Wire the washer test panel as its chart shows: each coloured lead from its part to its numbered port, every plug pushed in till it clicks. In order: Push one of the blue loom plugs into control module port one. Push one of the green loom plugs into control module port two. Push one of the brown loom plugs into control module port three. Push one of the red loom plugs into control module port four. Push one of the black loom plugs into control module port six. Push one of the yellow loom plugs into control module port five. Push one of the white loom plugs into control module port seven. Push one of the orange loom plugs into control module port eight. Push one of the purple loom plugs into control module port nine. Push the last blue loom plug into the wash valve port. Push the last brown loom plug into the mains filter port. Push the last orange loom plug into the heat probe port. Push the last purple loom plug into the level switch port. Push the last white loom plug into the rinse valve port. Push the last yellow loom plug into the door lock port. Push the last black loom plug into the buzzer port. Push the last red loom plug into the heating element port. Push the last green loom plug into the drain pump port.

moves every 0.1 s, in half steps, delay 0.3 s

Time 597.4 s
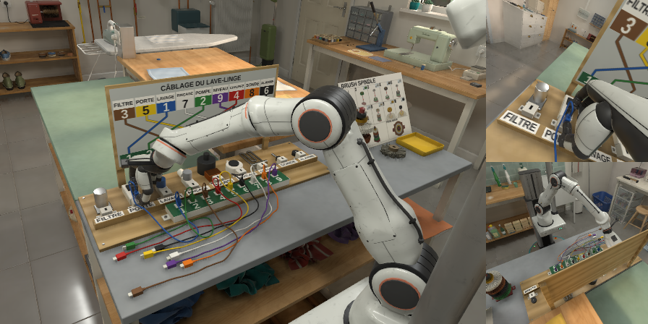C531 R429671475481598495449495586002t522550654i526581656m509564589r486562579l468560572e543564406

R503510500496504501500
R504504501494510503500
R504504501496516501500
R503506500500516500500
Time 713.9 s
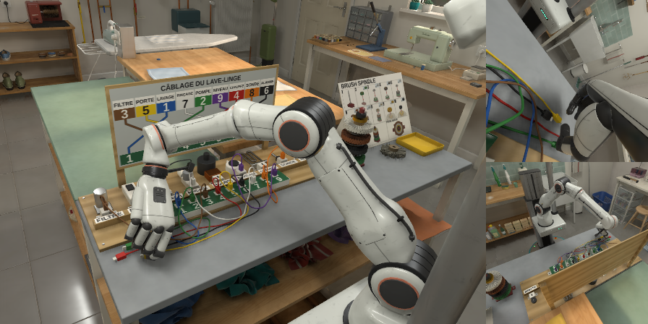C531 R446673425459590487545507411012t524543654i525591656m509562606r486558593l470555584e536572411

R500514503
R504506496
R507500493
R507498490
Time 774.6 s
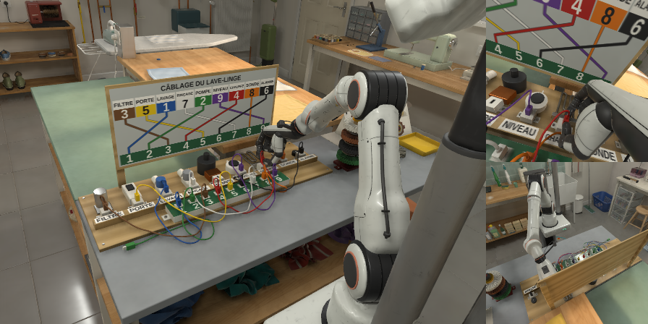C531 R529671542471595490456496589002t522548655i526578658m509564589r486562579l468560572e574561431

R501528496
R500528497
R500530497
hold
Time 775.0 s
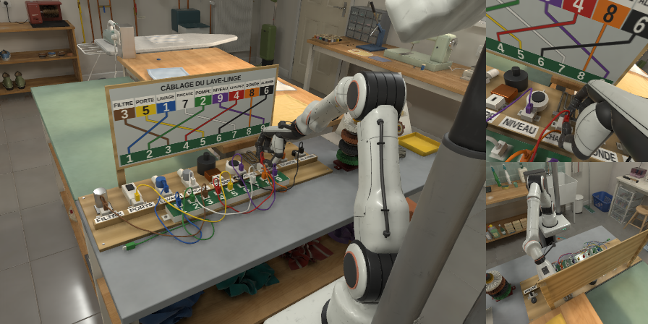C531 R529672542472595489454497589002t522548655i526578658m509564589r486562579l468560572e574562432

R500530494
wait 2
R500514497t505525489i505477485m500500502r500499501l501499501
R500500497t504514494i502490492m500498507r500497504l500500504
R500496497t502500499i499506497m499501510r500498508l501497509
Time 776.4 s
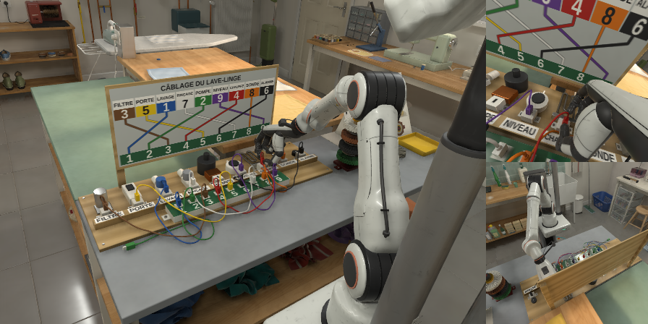C531 R529670542471595488453497588015t525541655i525592656m509563601r486558590l469556584e574561432

R482460427496532499500r500499501l500500499
R479486418496536499500
R483498425497532497500
R485504429497530497500
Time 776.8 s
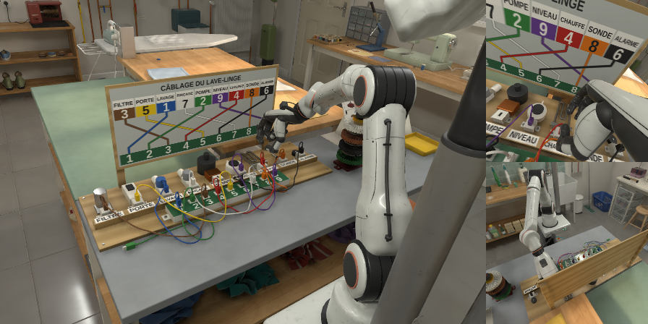C531 R528654538470595490459497591013t524542655i525591656m509562605r486557593l470555585e574555422

R485504438496528499500
R487504448496522499500
R489504453497520497500
R491502455497520497500
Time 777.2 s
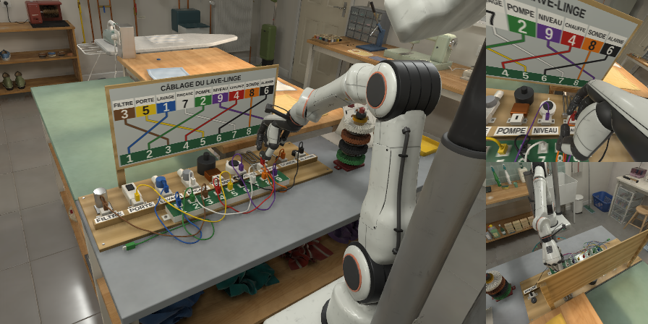C531 R524652522469595496485499599012t524543655i525591656m509562605r486557594l470555585e574548402

R491502455497518497500
R491502455497520497500
R489502453497520497500
R488502455497520497500
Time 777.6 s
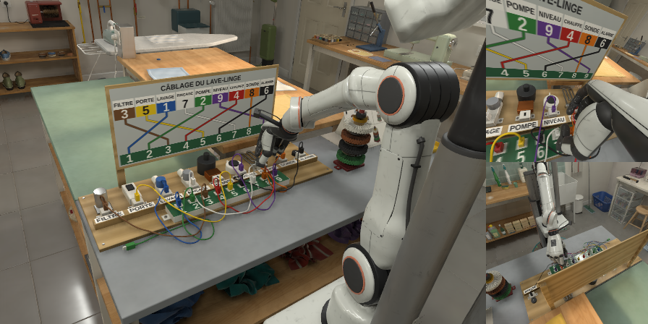C531 R521653513468595500500500600012t524543655i525591656m509562605r486557594l470555585e575546391

R488502452496522499500
R488502452496522499500
R481504439496528499500
R471506424494538497500
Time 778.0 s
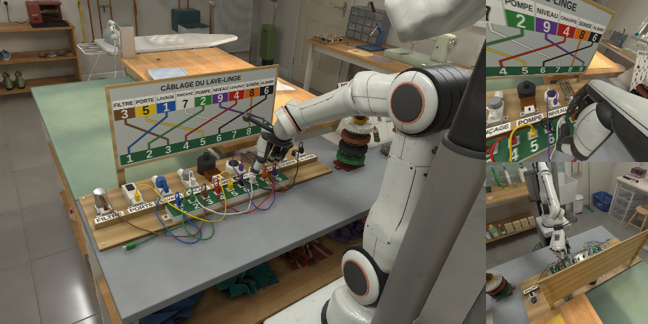C531 R518653502469595504517502599012t524543655i525591656m509562605r486557594l470555585e577545384

R456506419493548496500
R438508429489554494500
R420512436482558493500
R414514442479556493500
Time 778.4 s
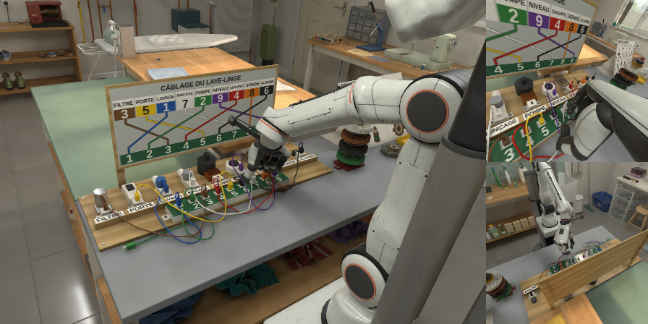C531 R514653489471595508540504592012t524543655i525591656m509562605r486557594l470555585e580545378

R411516439479558493500
R416516440480558495500
R411514439479558496500
R413514440479558499500
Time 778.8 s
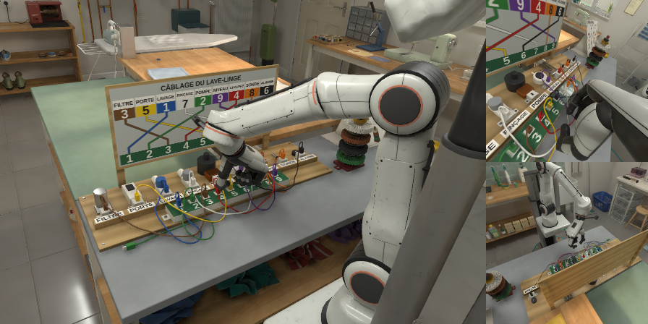C531 R499655475479597511575508565012t524543655i525591656m509562605r486557594l470555585e567546389

R413514440480560503500
R413514440480560506500
R414514442480558509500
R414514442480558512500
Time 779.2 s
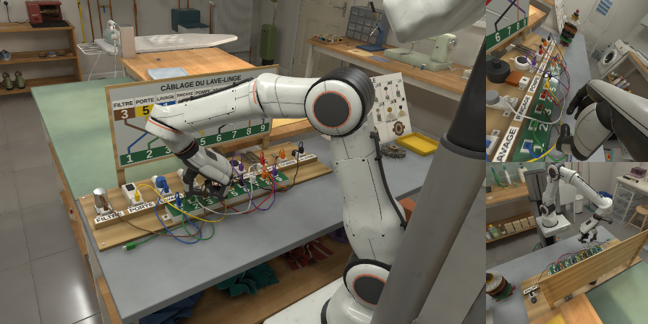C531 R481657462487599507596511525012t524543655i525591656m509562605r486557594l470555585e544554399

R417512442482556513500
R419512443482556513500
R423518447478554517500
R430530451473548524500
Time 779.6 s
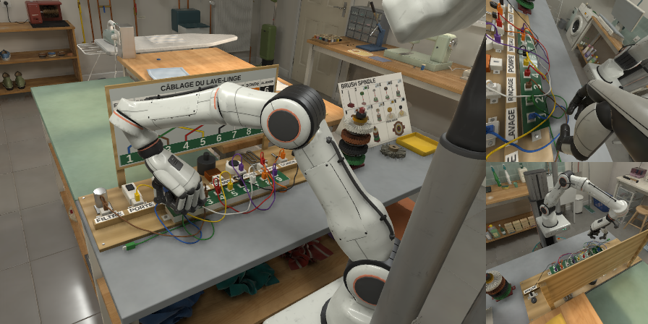C531 R461660450485599502596515477012t524543655i525591656m509562605r486557594l470555585e527566406

R437538458472542531500
R441546460471538536500
R457536469475528531500
R480516486486514520500
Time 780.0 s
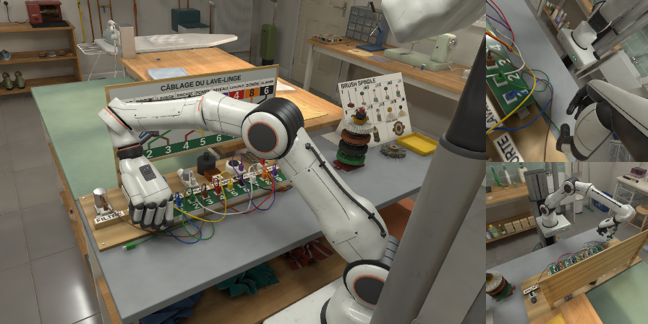C531 R446664439478597498580517442012t524543655i525591656m509562605r486557594l470555585e520573410

hold
hold
hold
hold
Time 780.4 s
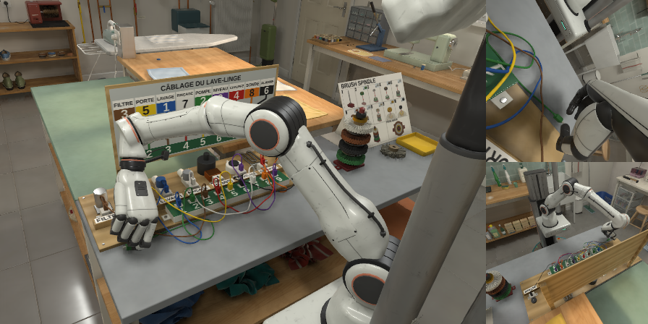C531 R433673432459590490559518421012t524543655i525591656m509562605r486557594l470555585e522573412

hold
R503498500
R504500499
hold
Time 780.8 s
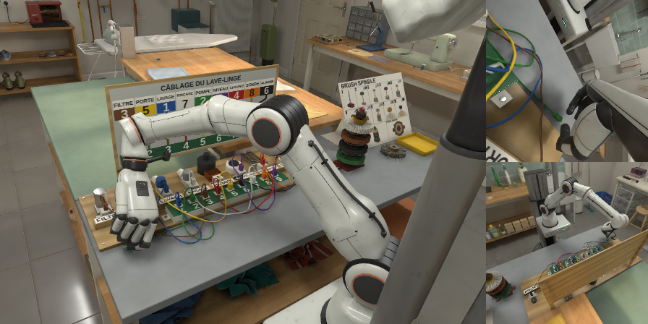C531 R433672431456589489558519421012t524543655i525591656m509562605r486557594l470555585e523572412

R503498500
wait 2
R507514493501498501500
R510528487503496503500
R507532490
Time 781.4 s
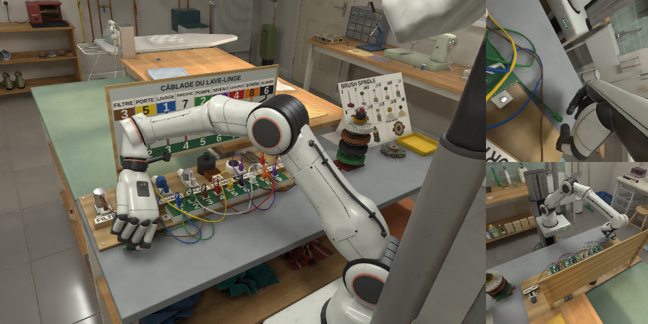C531 R433673431456589489558519421012t524543655i525591656m509562605r486557594l470555585e523572412

R504524496
R510516493499500499500
R513504484497500497500
R517500477494500497500
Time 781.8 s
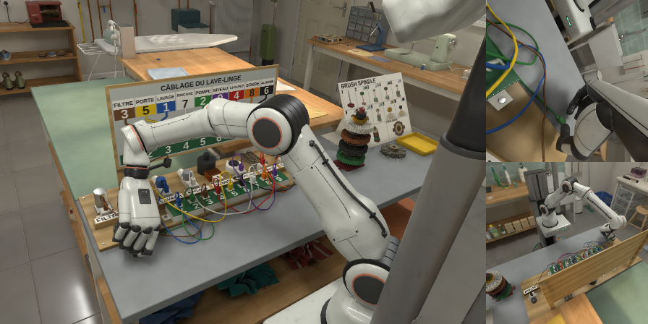C531 R434678430455589489559521422012t524543655i525591656m509562605r486557594l470555585e523572412

R521502473493500496500
R522502471491500494500
R519502474493500493500i499501501
R508496489493500493500
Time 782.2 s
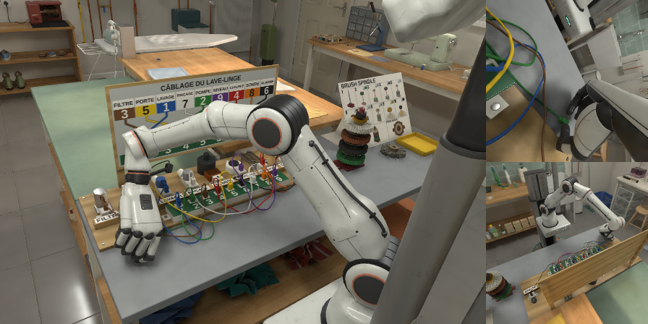C531 R436680427456589487560518422012t524543655i525590656m509562605r486557594l470555585e523572411

R499492504493500496500
R497494509
R500496503
hold
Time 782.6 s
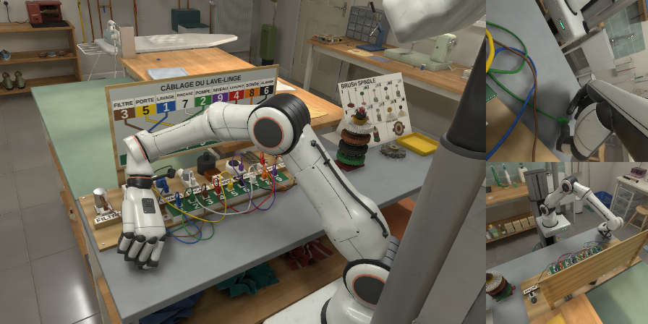C531 R440680422460590482560511421012t524543655i524591657m509562605r486557594l470555585e523571411

hold
hold
hold
hold
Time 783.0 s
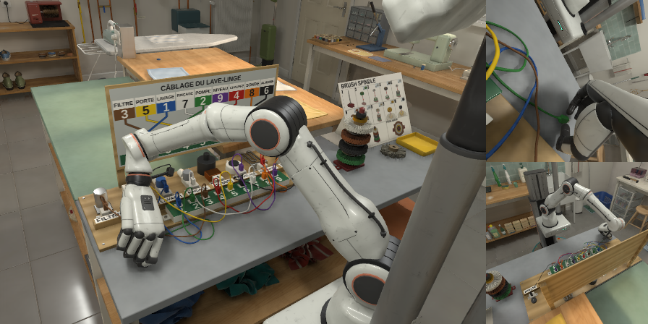C531 R439679423461590481560509421012t524543655i524591657m509562605r486557594l470555585e522573412

hold
hold
hold
hold
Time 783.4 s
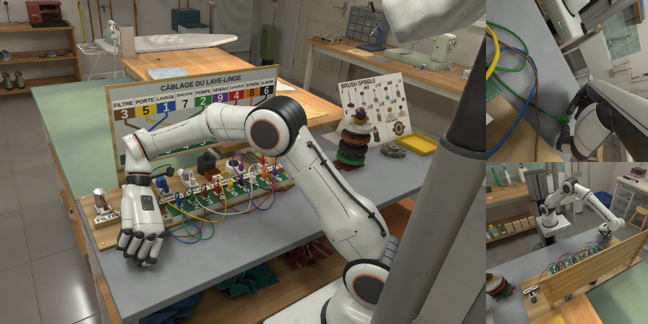C531 R439680423461590481560509421012t524543655i524591657m509562605r486557594l470555585e522573412

hold
hold
hold
R503498503501480501500
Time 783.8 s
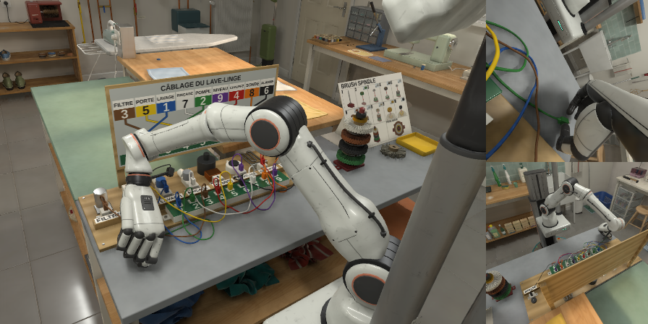C531 R439679423461590481560509421012t524543655i524591657m509562605r486557594l470555585e522573412

R504500507501462501500
R504500510501456501500
R504500510504460501500t500503500i500496500
R506502503503474500500t500505500i501494500
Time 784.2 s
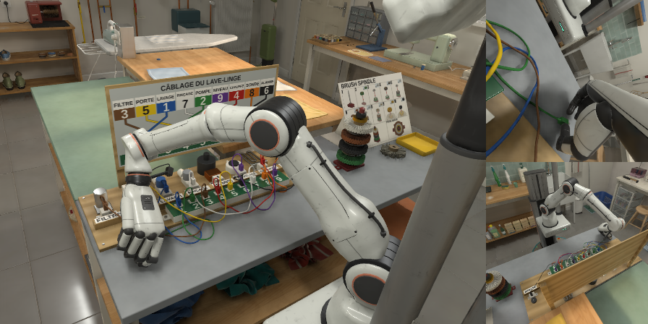C531 R439679423461590480562509422012t524543655i524591657m509562605r486557594l470555585e521574412

R506504497
Rt500503500i501494499
Rt500502500i501494500
Rt500502500i500495500
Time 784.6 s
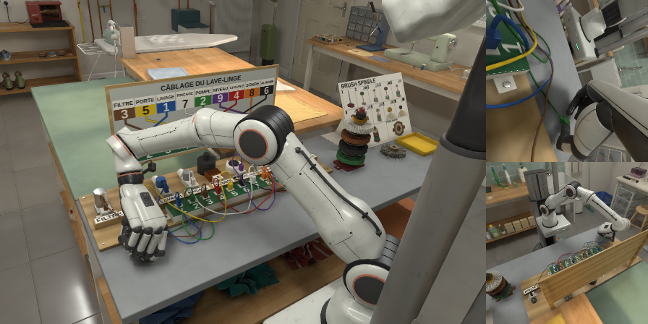C531 R440680424468590470583511445008t524546655i525588657m509562605r486557594l470555585e517579412

R504498499t500503500i500495500
Rt500504500i500494500
Rt500501499i500498499
Rt501503497i501497497m500500497r500501497l500501497
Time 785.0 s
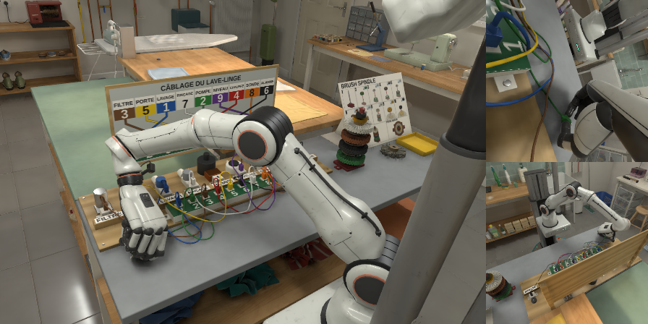C531 R441680424469590470583511446001t524549655i526581657m509562605r486557594l470555585e516579412

Rt501506496i501495496m500499495r500500496l501501496
Rt501505498i501496498m500500495r500500496
Rt500503499i500497499m500500495r500500496l501501496
Ri500498500m500500495r500500496
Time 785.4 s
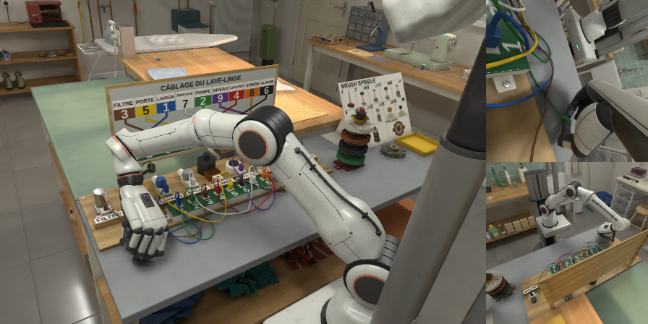C531 R441680424469590470583511446000t524550655i526579657m509562605r486557593l470556584e516579412

Rm500500496r500501496l500501497
Rm500501496r499501497l500501497
R506488497500494500500r499501497
R513474493500482500500
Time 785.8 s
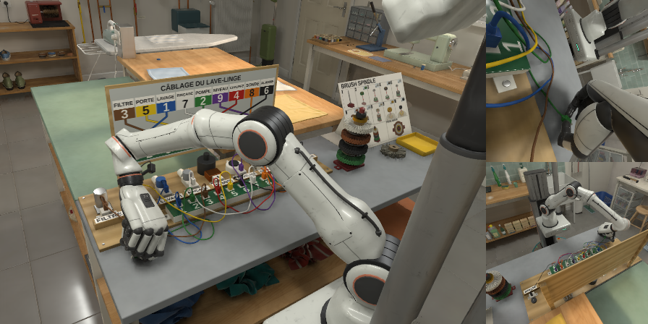C531 R441680424469590470583511446000t524550654i526579657m509562597r486557587l470557578e516579412

R524474484501466499500i501497498r500502499
R535484475501450496500i501496498m500501499r500502498l500500499
R541494470500442494500t501504499i501495498m500501498l500501498
R542496468501438493500t501505498m500501497r500501497l500501498
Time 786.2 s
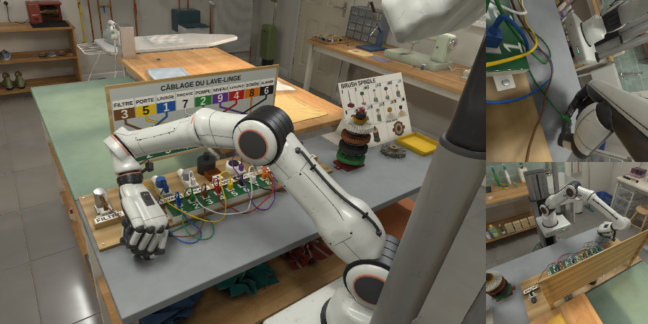C531 R442678423470590468586511451000t524550654i526579657m509562594r486558584l469558576e517578411

R542494468501438493500t501506498i501495498
R543494467501438493500t501507497i501494497m500500498r499501498l500500499
R543494470503438494500
R543494470503436494500i501493497
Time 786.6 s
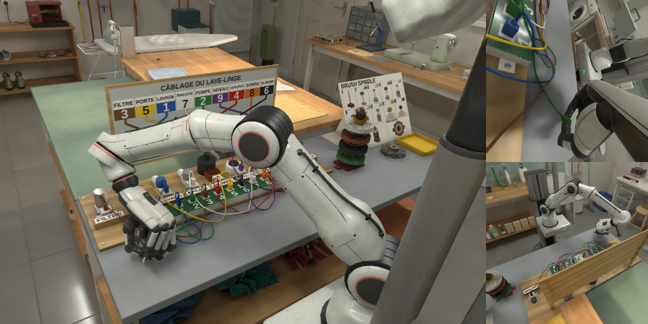C531 R451676417487591460599509490000t525550654i526579657m509564591r486560581l469559574e516576405

R543494470501436493500t501507497r500501499
R543496473503436491500
R542496480504436493500
R539498485504438496500
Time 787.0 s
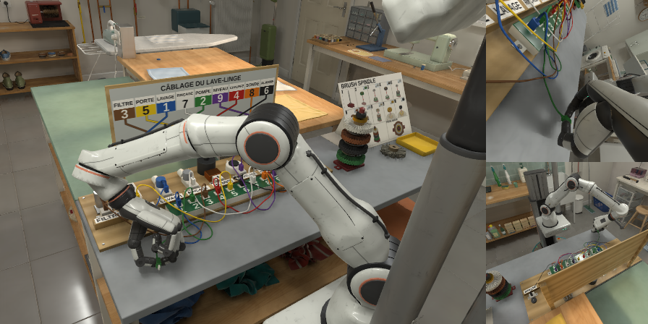C531 R461674410509591460593507536000t525550654i526578656m509564590r485561580l468559573e518570396

R537500494506438497500
R535502501506438497500
R533502507506438500500
R534504511506438500500
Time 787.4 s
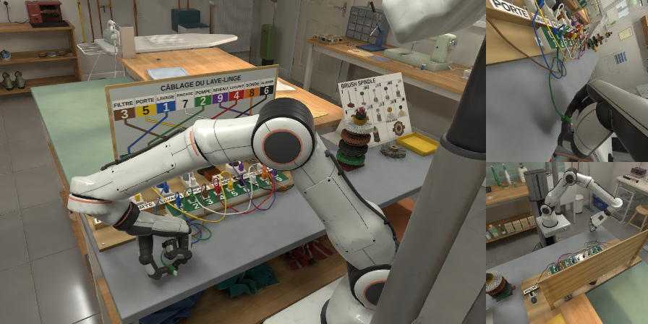C531 R469674407528591469570503571000t525550654i526578657m509564590r486561579l468559573e524564386

R534504511506438500500
R534504511506438500500
R533502509507440501500
R534504511507438501500
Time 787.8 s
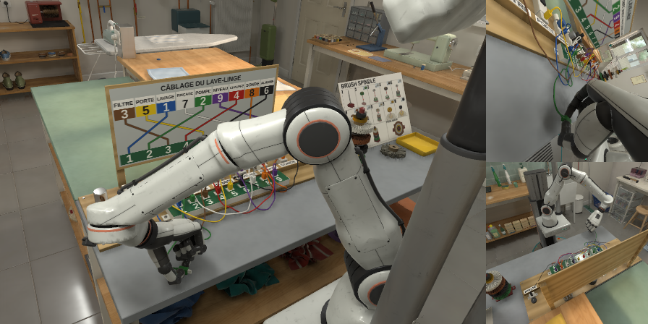C531 R477675408539591488530500596000t525550654i526578657m509564590r486561579l468559573e535556381

R534504511506438500500
R533504512504440501500
R526510508504454501500
R517518505503472503500
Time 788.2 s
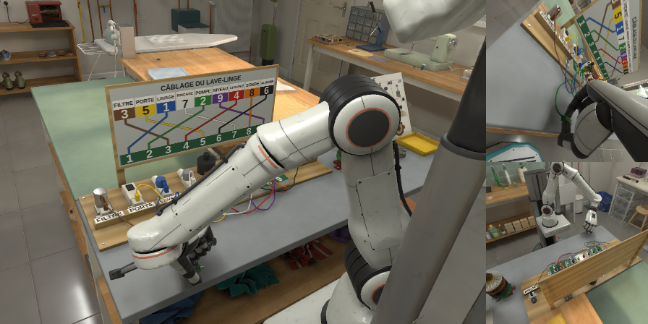C531 R485676412539591513477496597000t525550654i526578657m509564590r486561579l468559573e551549378

R507520501507486493500
R501514499517498477500t501506498i501495498
R494510497525504466500t501507497i501494497
R493508496528504460500i501495498
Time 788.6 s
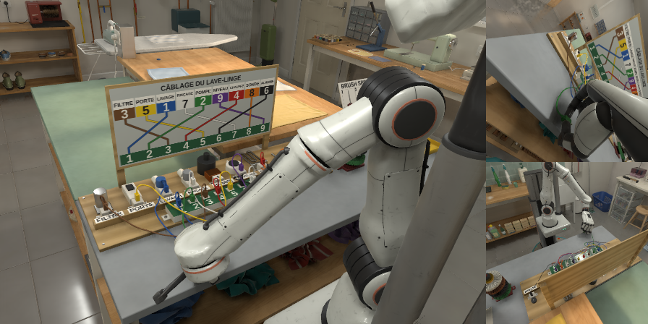C531 R489679415532590529445493583000t525550654i526578657m509564590r486561579l468559573e563546379

R496510496529504456500i501494497
R497512497529506456500
R497512497531506457500
R499514499532504456500i501493497
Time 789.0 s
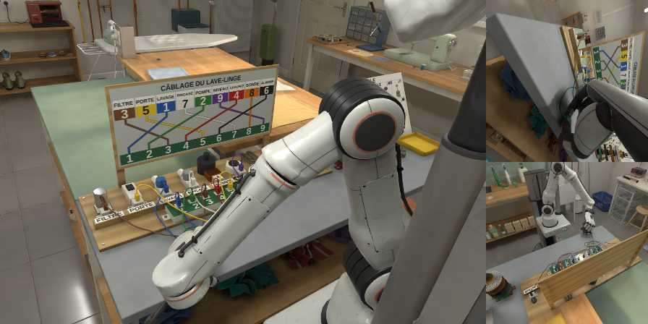C531 R490680415551575542443493582000t524550654i526578657m509564590r486561579l468559573e546551374

R500514500530504454500t502507498
R500516500530504454500
R503514500521504467500
R507510501510502484500
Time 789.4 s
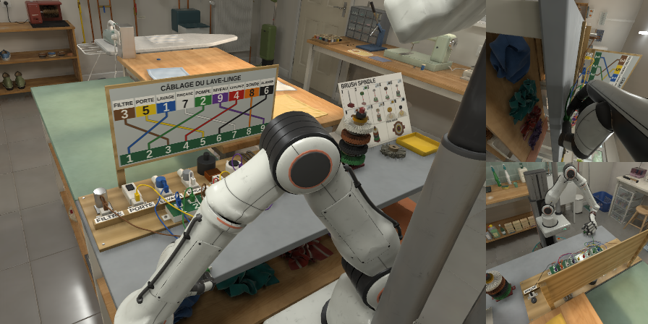C531 R489679415571544554443492582000t523550654i526578656m509564590r486561579l468559573e524565367

R507508504
hold
hold
R507478504492500511500t503509497i502491496r500500501l501500500
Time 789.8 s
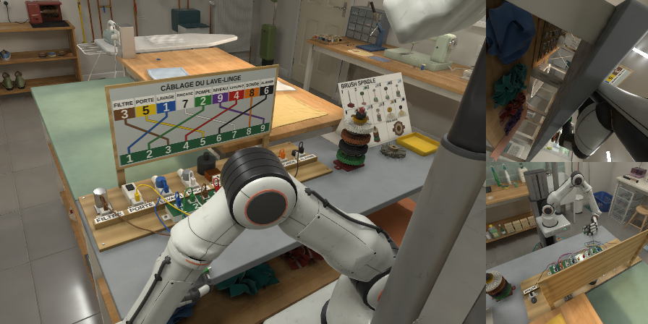C531 R489679414580519557443493582000t522551654i526579656m509564590r486561579l468559573e512577364

R510452504481500526500t504517492i503484491m500500502r500499502l501500501
R530446512478508531500t505525487i505477485r500499501
R553460523482520530500m500500501l501500500
R580478536489532523500m500500499r500501499
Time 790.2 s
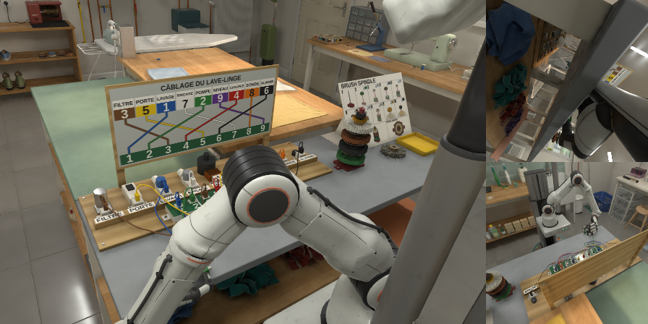C531 R489678415579523557443493582000t523551654i526578657m509564589r486561580l468559573e515574365

R598494542493542516500i505476485
R607500551497548511500m500501498r500501499l500500499
R604500557499548510500
R600496567499546513500
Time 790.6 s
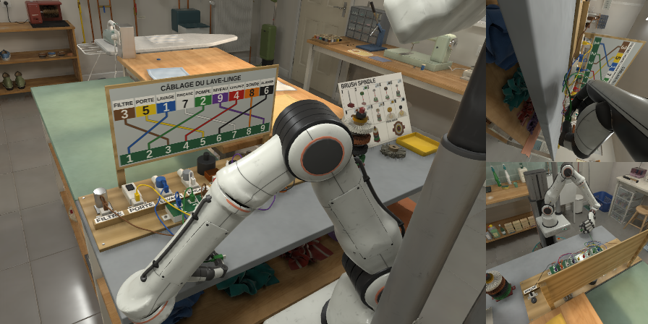C531 R500670419578547542456493589000t523551654i526578657m509563591r486560581l469559573e533558373

R592492575500544514500
R590488582502544513500
R586486584503542514500
R566482584507538518500
